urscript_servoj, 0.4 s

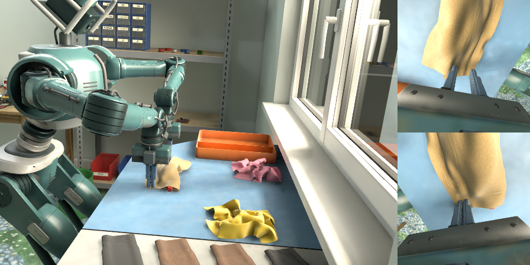R joints 90 43 -107 126 80 -76 -5, 341 -138 755, 1 1 -100, 100 -2 1, 2. L joints 92 27 -104 119 85 -78 4, 346 57 776, 1 0 -100, -100 -4 -1, 28. Torso joints 266. Base. Camera 541 -1229 1242, -6 96 -28, 100 7 6
servoj([1.5734, 0.7539, -1.8619, 2.1992, 1.3897, -1.3275, -0.0861]) # right
rq_move(251) # right
servoj([1.6110, 0.4660, -1.8101, 2.0707, 1.4883, -1.3579, 0.0778]) # left
rq_move(189) # left
set_torso([0.266])
set_base([0.000, 0.000, 0.0000])

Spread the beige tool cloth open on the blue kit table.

servoj([1.5682, 0.7535, -1.8657, 2.1968, 1.3881, -1.3243, -0.0888]) # right
rq_move(255) # right
servoj([1.6140, 0.4607, -1.8177, 2.0765, 1.4863, -1.3535, 0.3145]) # left
